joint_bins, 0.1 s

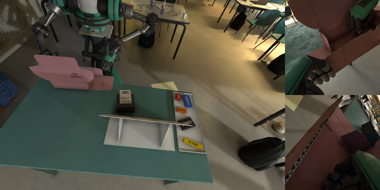R joints 57 28 -54 77 79 -62 -68, 572 -50 798, 27 3 -96, -6 100 2, 0, tips 13 40 123, 22 48 124, 4 50 125, -12 51 122, -28 53 109. L joints 26 85 -53 139 22 -31 80, 379 160 831, 5 -40 -91, -98 15 -12, 60, tips 15 -9 125, 22 -84 125, 4 -84 125, -12 -85 121, -27 -87 110. Torso joints 231. Base. Camera 1220 448 1557, -62 6 -78, -7 99 13

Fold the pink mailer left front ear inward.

128 127 127 128 127 129 129 0 128 128 128 128 128 128 128 128 128 128 128 128 128 128 128 134 121 129 120 143 127 114 160 128 128 128 128 128 128 128 128 128 128 128 128 128 128 128 128 128 128 128
